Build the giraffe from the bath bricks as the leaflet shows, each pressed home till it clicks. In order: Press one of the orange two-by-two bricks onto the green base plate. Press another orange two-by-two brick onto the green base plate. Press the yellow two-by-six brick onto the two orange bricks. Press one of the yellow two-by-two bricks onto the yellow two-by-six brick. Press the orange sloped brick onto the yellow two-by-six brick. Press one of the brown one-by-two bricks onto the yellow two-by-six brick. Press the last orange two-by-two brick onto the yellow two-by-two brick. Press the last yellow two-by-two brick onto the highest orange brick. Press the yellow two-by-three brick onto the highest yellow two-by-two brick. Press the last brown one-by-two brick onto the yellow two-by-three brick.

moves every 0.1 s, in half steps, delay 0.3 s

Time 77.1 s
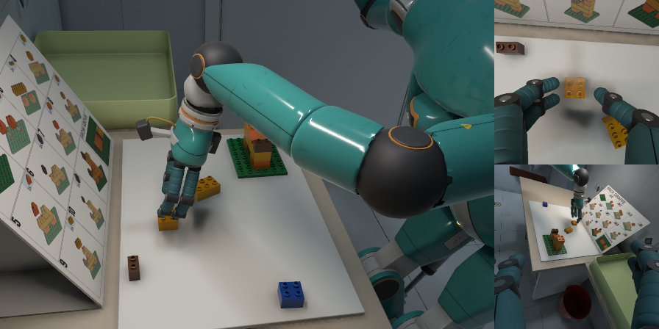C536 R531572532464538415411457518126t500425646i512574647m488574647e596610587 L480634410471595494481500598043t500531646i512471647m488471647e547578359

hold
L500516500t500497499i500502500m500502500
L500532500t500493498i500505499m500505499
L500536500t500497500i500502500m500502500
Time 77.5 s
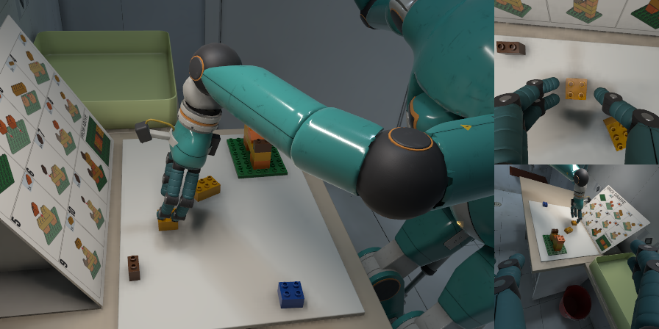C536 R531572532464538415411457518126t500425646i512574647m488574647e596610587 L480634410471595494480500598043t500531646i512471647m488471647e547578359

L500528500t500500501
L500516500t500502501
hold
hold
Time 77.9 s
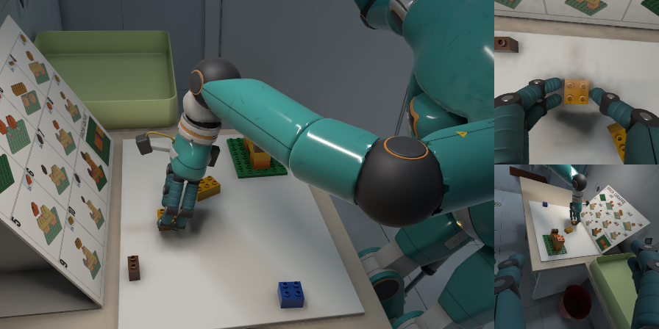C536 R531572532464538415411457518126t500425646i512574647m488574647e596610587 L480641410471595494480500598036t500527645i512473646m488473646e547581359

hold
Lt500494500i500505500m500505500
hold
Li500505500m500505500
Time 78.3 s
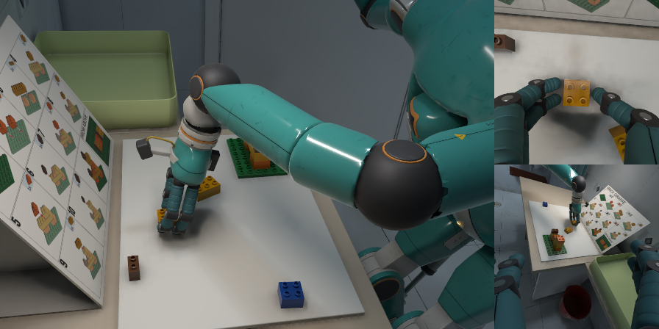C536 R531572532464538415411457518126t500425646i512574647m488574647e596610587 L480641410471595494480500598038t500528646i512473647m488473647e547582359

Lt500494500i500505500m500505500
Lt500495498i500503499m500503499
Lt500486495i500510497m500510497
Lt500478490i500517494m500517494
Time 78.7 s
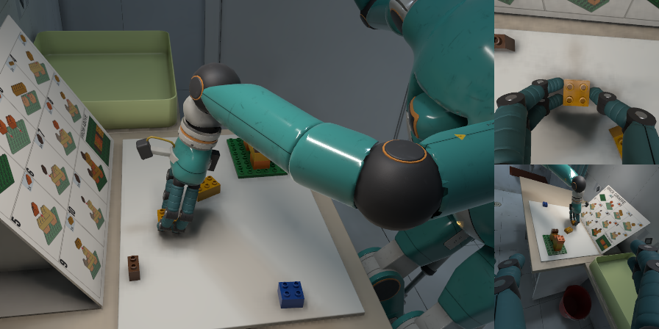C536 R531572532464538415411457518126t500425646i512574647m488574647e596610587 L480641410471595494480500598029t500523646i512477647m488477647e547582359

hold
L500490503t500479491i500518494m500518494
L505472507
L515456522
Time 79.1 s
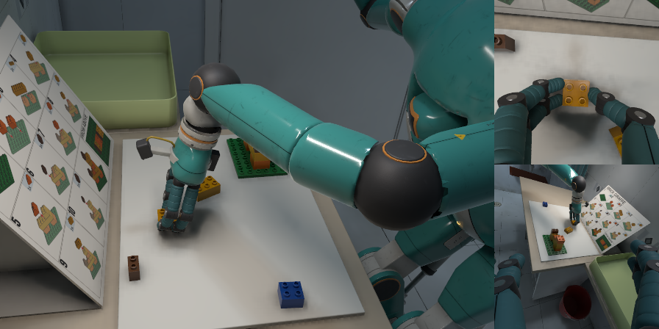C536 R531572532464538415411457518126t500425646i512574647m488574647e596610587 L480641410471595494480500598026t500521645i512478647m488478647e547582359

L531446545
L543446568
L552450579497500500500
L555456585
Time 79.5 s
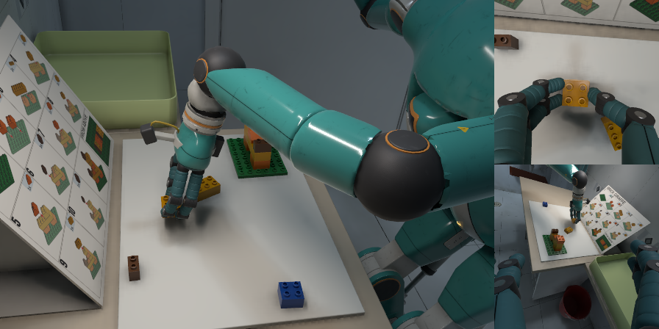C536 R531572532464538415411457518126t500425646i512574647m488574647e596610587 L483633415471595494480500598026t500521645i512478647m488478647e547577360

L557462589
L559468590
L560470591498498499500
L560474591
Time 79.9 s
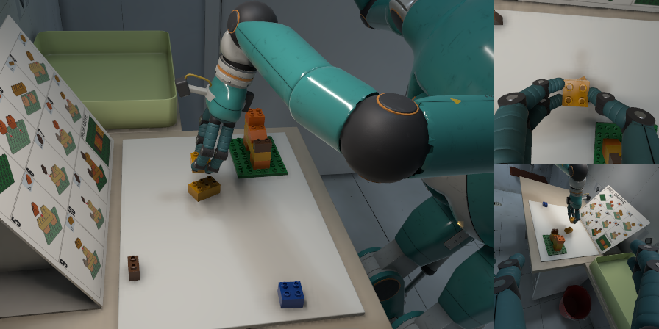C536 R531572532464538415411457518126t500425646i512574647m488574647e596610587 L495623434470595493480501598026t500521645i512478647m488478647e543571370

L561476594
L556484587
L549490583500500500500
L537498565
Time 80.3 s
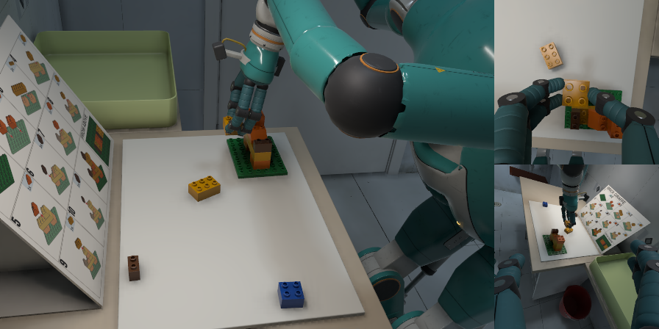C536 R531572532464538415411457518126t500425646i512574647m488574647e596610587 L508617454471595492479502598026t500521645i512478647m488478647e541567386

L525508545
L511512524
L504510508
L502506501
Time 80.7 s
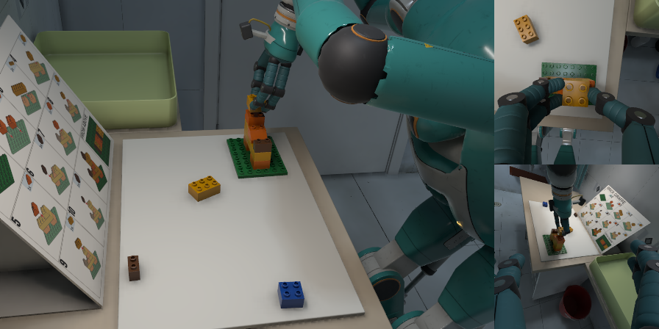C536 R531572532464538415411457518126t500425646i512574647m488574647e596610587 L516616469471595492479502598026t500521645i512478647m488478647e541566400

hold
hold
hold
hold
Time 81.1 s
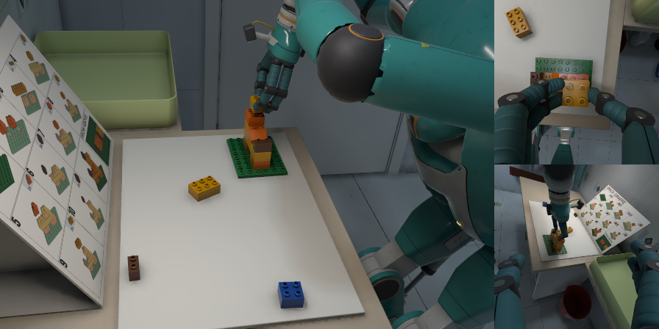C536 R531572532464538415411457518126t500425646i512574647m488574647e596610587 L517618470471595492479502598026t500521645i512478647m488478647e540567401

hold
L492504501498498499500
L486506502
L492508501497500500500
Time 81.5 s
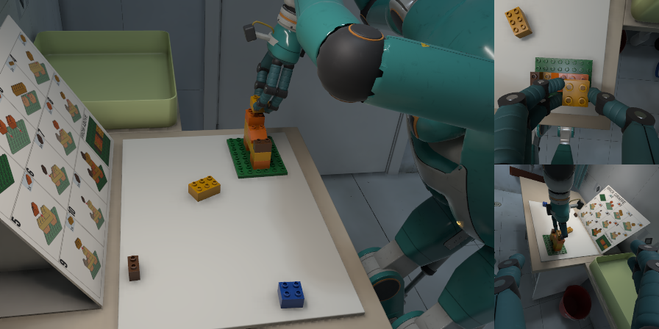C536 R531572532464538415411457518126t500425646i512574647m488574647e596610587 L517618470471595492479502598026t500521645i512478647m488478647e540567400

L497508500
L500508500
L500508500
L500512500
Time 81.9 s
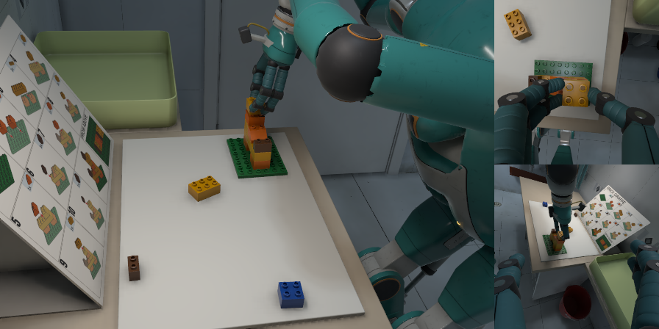C536 R531572532464538415411457518126t500425646i512574647m488574647e596610587 L515619470471595490479503598026t500521645i512478647m488478647e541567402

L500516500
L501520498
L501522498t500480492i500519493m500519493
hold
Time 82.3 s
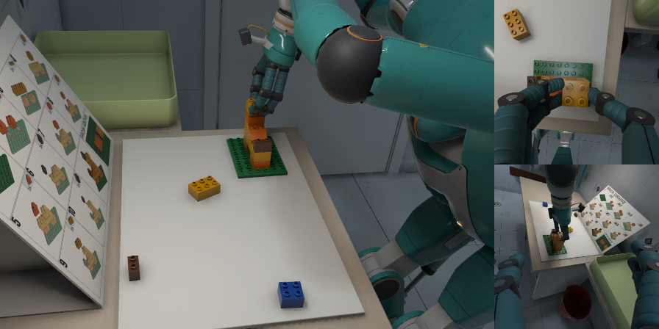C536 R531572532464538415412457518126t500425646i512574647m488574647e596610587 L515620470470595490479503598025t500520645i512478647m488478646e540568402

Lt500478491i500518494m500518494
L502520501
Lt500477490i500519494m500519494
L500518500t500482493i500514496m500514496
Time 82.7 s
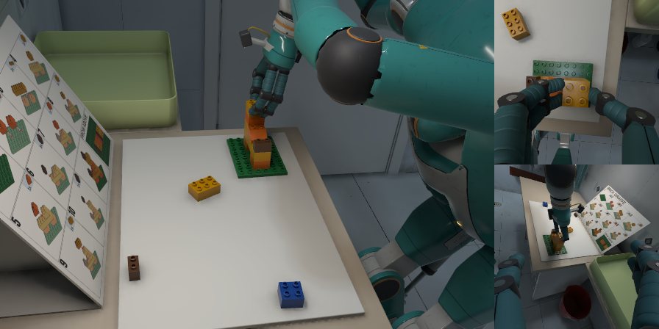C536 R531572532464538415412457518126t500425646i512574647m488574647e596610587 L515621470470595490479503598025t500521645i512478646m488478646e540568402

L500508500t500494498i500505499m500505499
L500500500500500497500t500501500i500499500m500499500
L500500500t500502500i500498500m500498500
Lt500503500i500497500m500498500
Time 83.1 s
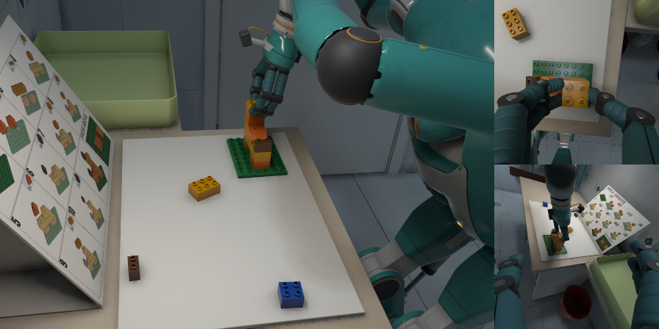C536 R531572532464538415412457518126t500425646i512574647m488574647e596610587 L515621470470595490479503598026t500521645i512477646m488477646e540568402

L501500498t500504500i500497500m500497500
hold
L500496500t500505500i500497500m500496500
L500482500
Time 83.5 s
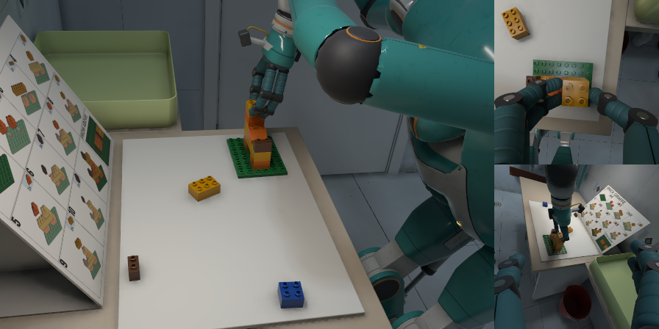C536 R531572532464538415412457518126t500425646i512574647m488574647e596610587 L515621470471595490479503598032t500524645i512474647m488475646e540568402

L497468498t500504501i500498500
L489462481500496500500
L480468464500490500500
L466492443502482501500
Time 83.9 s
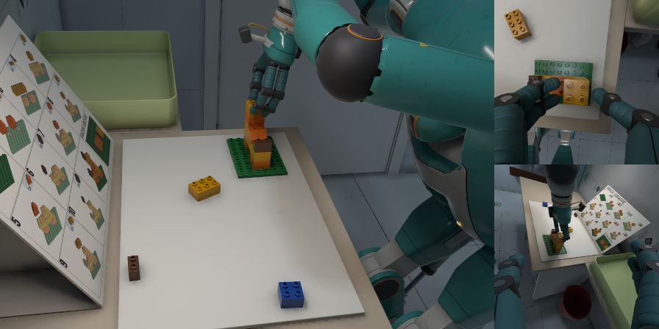C536 R531572532464538415412457518126t500425646i512574647m488574647e596610587 L514617470471595490479504598040t500529645i512472647m488471646e541566402

L457518428503476500500
L455536421503472500500
L455542421502472501500
L457546425502472501500
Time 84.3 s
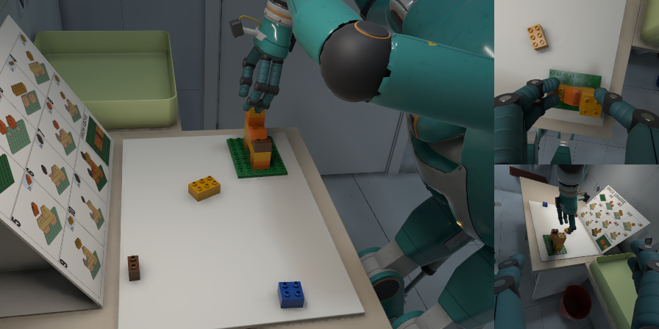C536 R531572532464538415412457518126t500425646i512574647m488574647e596610587 L508615458472595488467502594042t500530646i512471647m488471646e540565393

L459548429502472501500
L464548439502478501500
L472546452500484503500
L482538468500488503500
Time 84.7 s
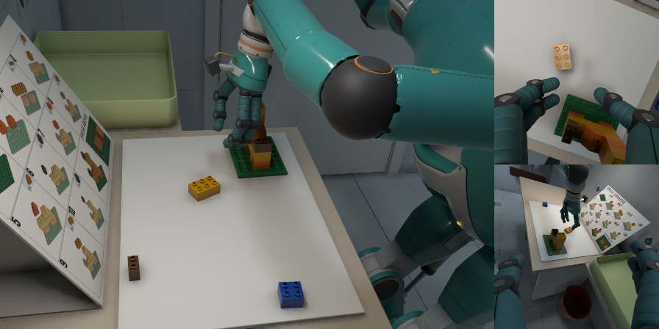C536 R531572532464538415412457518126t500425646i512574647m488574647e596610587 L499625441475595484447501585042t500531646i512471647m488471646e541571381

L491530483500494500500
L495516493
L498506499
hold
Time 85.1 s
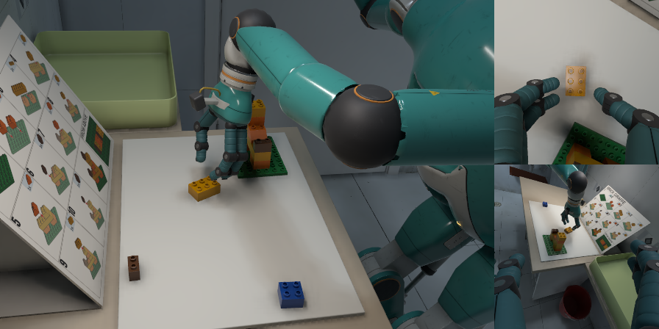C536 R531572532464538415412457518126t500425646i512574647m488574647e596610587 L495633433476595482440500580042t500530646i512471647m488471646e541576377

hold
hold
L500516500t500497500i500502500m500501500
L500532500t500494498i500504499m500504499
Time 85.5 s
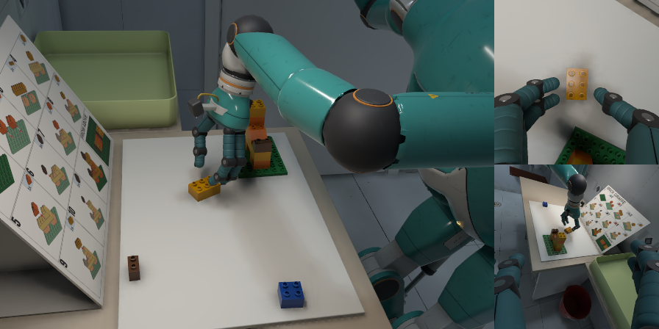C536 R531572532464538415411457518126t500425646i512574647m488574647e596610587 L495634433476595482440500580042t500530646i512471647m488471646e541577377

L500536500t500498500i500502500m500501500
L499528502m500501500
L499518502
Lt500501500
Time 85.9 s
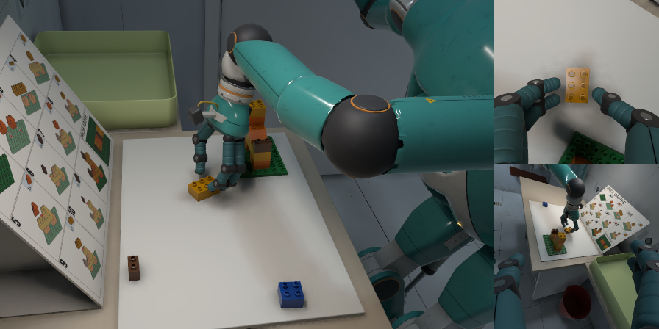C536 R531572532464538415411457518126t500425646i512574647m488574647e596610587 L495639433476595482440500580036t500527645i512473646m488473646e541579377

hold
hold
Lt500495500i500505500m500508500
Lt500490500m500510500
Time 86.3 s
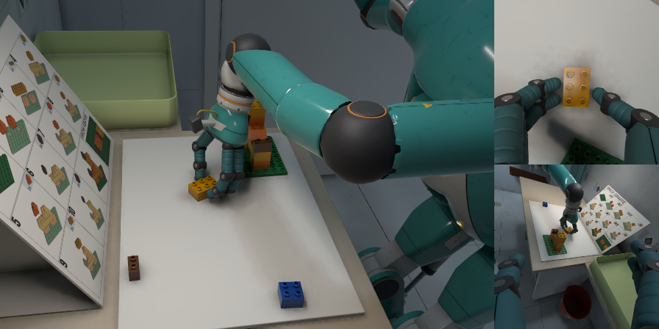C536 R531572532464538415411457518126t500425646i512574647m488574647e596610587 L495641433476595482440500580038t500528645i512473647m488473646e541581377

Lt500495500i500505500m500506500
Li500505500m500501500
Lt500495498i500504499m500504499
Lt500485495i500510497m500511497
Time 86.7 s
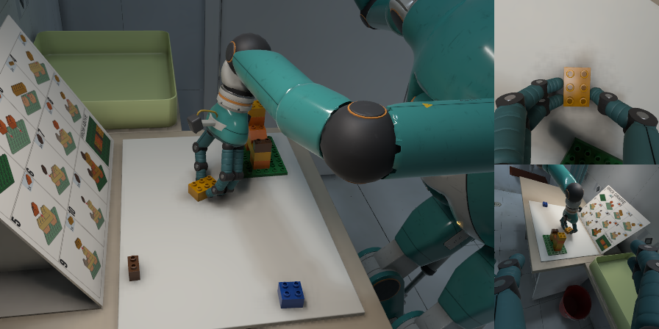C536 R531572532464538415411457518126t500425646i512574647m488574647e596610587 L495641433476595482440500580029t500523646i512477647m488478647e541581377

Lt500477490i500516494m500518494
Lt500476490i500517494m500519493
L502492501500502500500i500518493
L503476502500510500500t500478491
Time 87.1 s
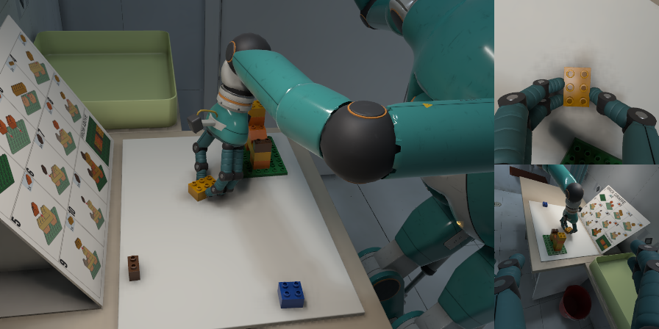C536 R531572532464538415411457518126t500425646i512574647m488574647e596610587 L495641433476595482440500580026t500522645i512478647m488479647e541581377

L508462509500524500500i500518494
L515456520500540500500
L520454526500552500500
L522454530500562500500
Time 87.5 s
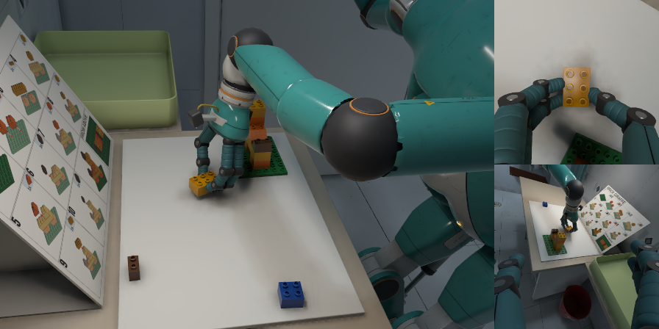C536 R531572532464538415411457518126t500425646i512574647m488574647e596610587 L495637434474595484447500585025t500521645i512478646m488479646e541578376

L522458530500566500500
L522460530499566502500
L522464530497566500500
L520466529498566499500
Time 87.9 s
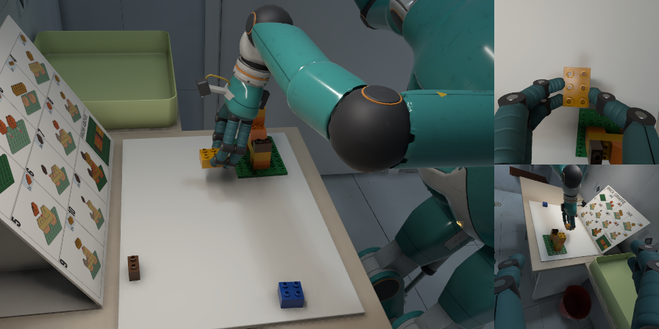C536 R531572532464538415411457518126t500425646i512574647m488574647e596610587 L500627441469595496489500599025t500521645i512478646m488479646e542573373

L519468531500566500500
L521468532500566500500
L522468533498566499500
L521470535498566499500
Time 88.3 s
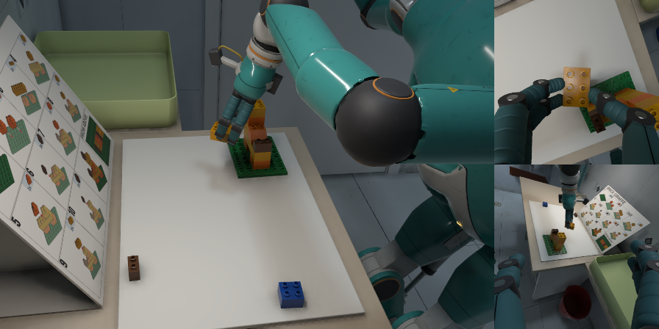C536 R531572532464538415411457518126t500425646i512574647m488574647e596610587 L504619448471595510537501593025t500521645i512478646m488479646e543570371

L523472539500568500500
L525472543500566500500
L524478544500562500500
L522488546500556500500
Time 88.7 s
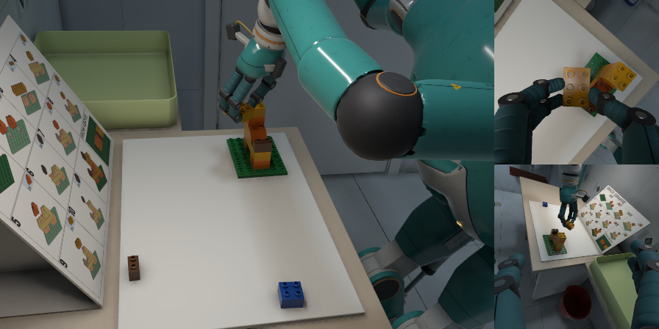C536 R531572532464538415411457518126t500425646i512574647m488574647e596610587 L509613456479595523577502563025t500521645i512478646m488479646e543569373

L517502539500544500500e494502531
L512514527500528500500
L506518515502514501500
L501512506
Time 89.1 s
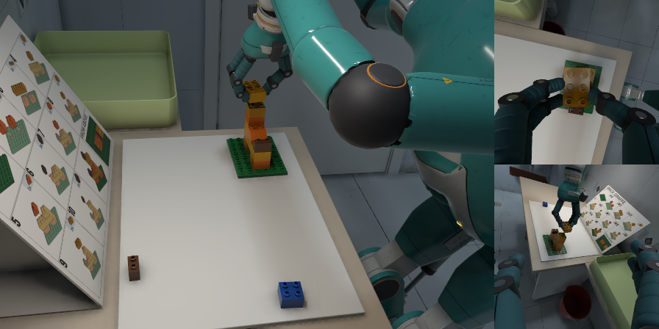C536 R531572532464538415411457518126t500425646i512574647m488574647e596610587 L514610466490595529596502527025t500521645i512478646m488479646e541569379

L500506500
hold
hold
hold
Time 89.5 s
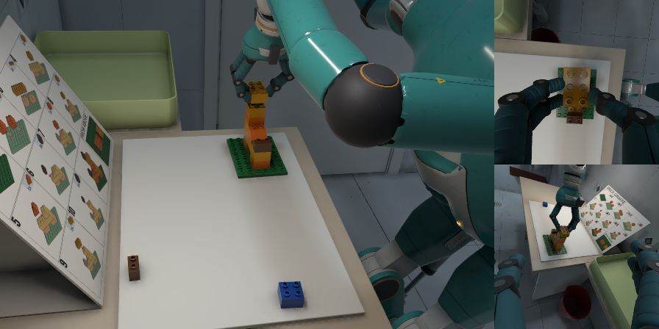C536 R531572532464538415411457518126t500425646i512574647m488574647e596610587 L515613468491595530598502521025t500521645i512478646m488479646e541570380

hold
hold
L498506506497502500500
L495510509
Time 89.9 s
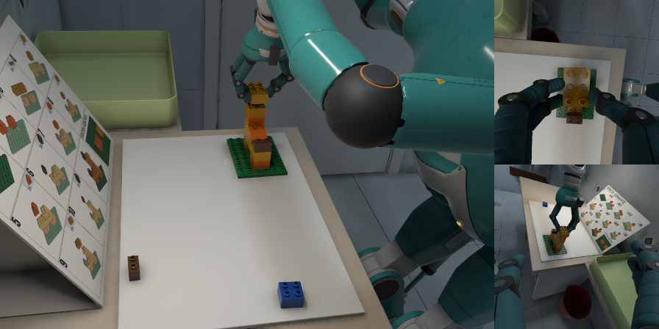C536 R531572532464538415411457518126t500425646i512574647m488574647e596610587 L515613468491595530598502521025t500521645i512478646m488479646e541570380

L497508508500502500500
L500506503
L502508501
L500510500
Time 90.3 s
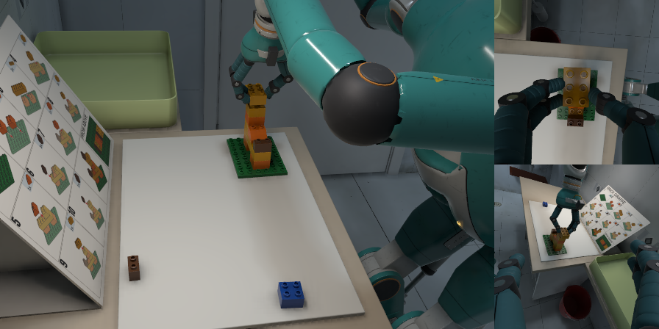C536 R531572532464538415411457518126t500425646i512574647m488574647e596610587 L514614469492595529598502520025t500521645i512478646m488479646e541571382

L500512500
L500516500
L501520498
L501520498
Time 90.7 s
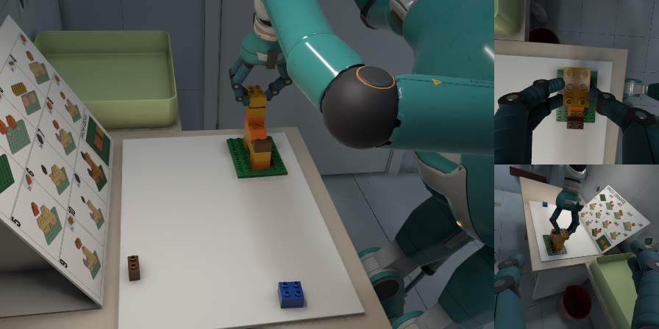C536 R531572532464538415412457518126t500425646i512574647m488574647e596610587 L514615469491595530598503520025t500521645i512478646m488479646e541572381

L501518498
hold
hold
L500508500t500489496i500510497m500510497
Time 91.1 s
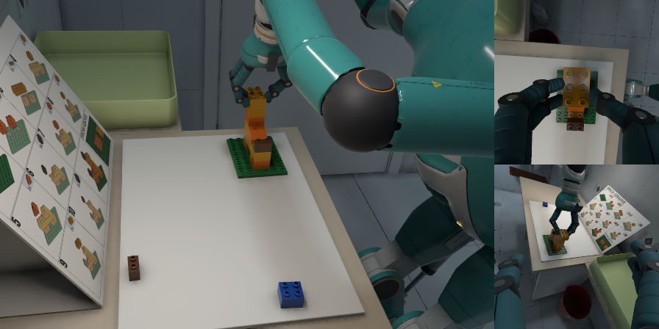C536 R531572532464538415412457518126t500425646i512574647m488574647e596610587 L514616469491595530598503520025t500521645i512478646m488479646e541572381

L500500500t500500501i500501500m500501500
L500498500t500501500i500499500m500499500
Lt500502500i500497500m500497500
Lt500503499i500496500m500496500
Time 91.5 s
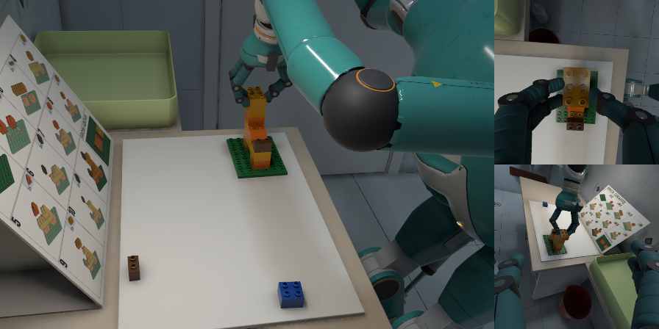C536 R531572532464538415411457518126t500425646i512574647m488574647e596610587 L514616469492595530598503520027t500522645i512478647m488478646e541572381

Lt500503500i500496500
Lt500503500m500497500
L500498500t500503500
L500482500
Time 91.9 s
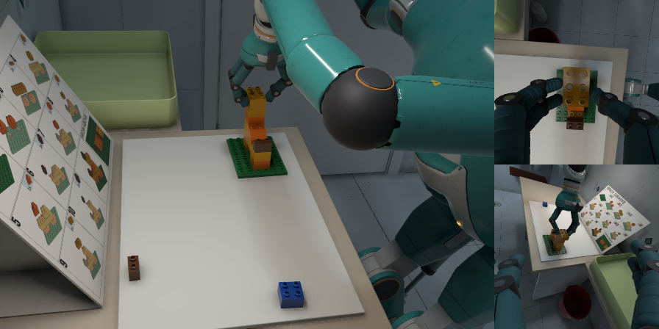C536 R531572532464538415412457518126t500425646i512574647m488574647e596610587 L514616469492595529598502520034t500525645i512474647m488474647e541572381

L498464496
L485458473t500501501
L471466446
L458484424
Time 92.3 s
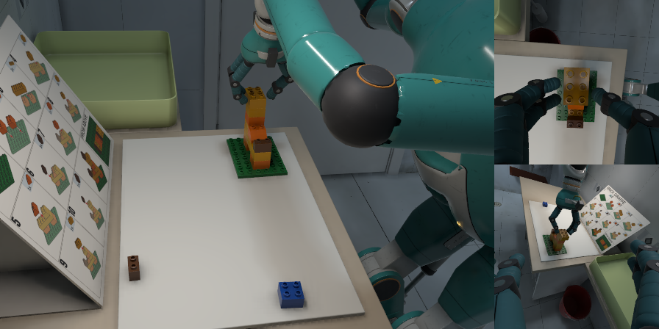C536 R531572532464538415411457518126t500425646i512574647m488574647e596610587 L514612469492595529598503520038t500528645i512472647m488473647e541570382

L454502410
L450512405
L451516407
L450520409500498497500
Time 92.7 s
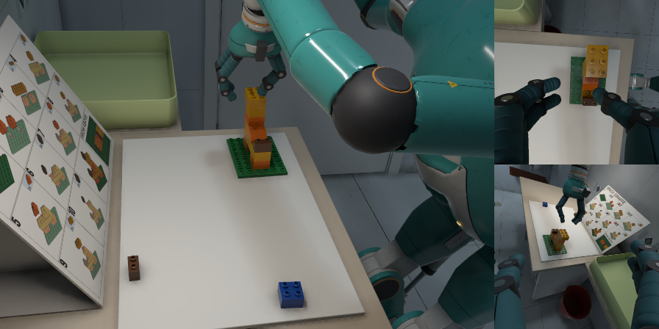C536 R531572532464538415411457518126t500425646i512574647m488574647e596610587 L507608453492595529598502520039t500529646i512472647m488473647e543569371

L451524410
L452526409
L452526409500498500500
L452528409
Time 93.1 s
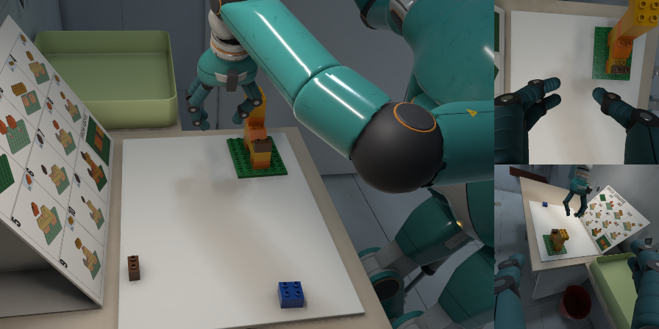C536 R531572532464538415412457518126t500425646i512574647m488574647e596610587 L496612433493595529598501521039t500529646i512472647m488473647e547573360

L451530410
L451532410500500500500
L453534412
L454536413498498499500
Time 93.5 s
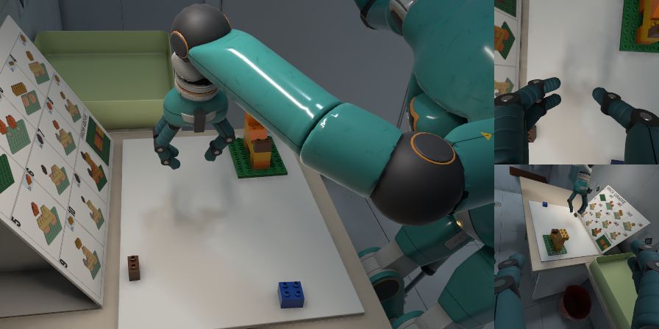C536 R531572532464538415412457518126t500425646i512574647m488574647e596610587 L486618413493595530598501521039t500529646i512472647m488473647e550577354

L455538416
L458538424500500500500
L467536436500500500500
L476530456
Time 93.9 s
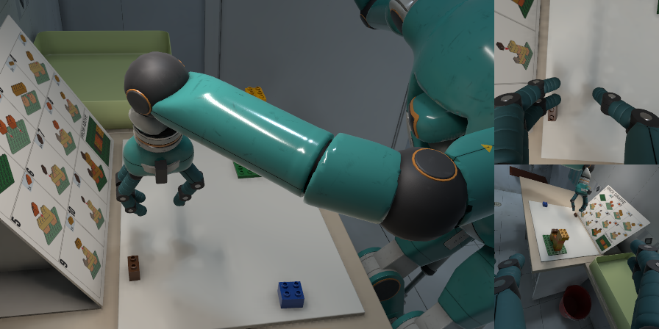C536 R531572532464538415412457518126t500425646i512574647m488574647e596610587 L476626393494595530598500522039t500529646i512472647m488473647e550580353

L485524473
L492516488
hold
hold
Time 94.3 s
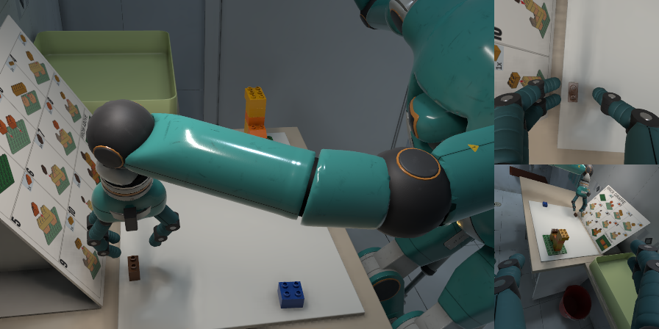C536 R531572532464538415411457518126t500425646i512574647m488574647e596610587 L471633383494595530598499522039t500529646i512472647m488473647e548582357

hold
hold
L501516498500498500500t500494500i500505500m500505500
L502534497
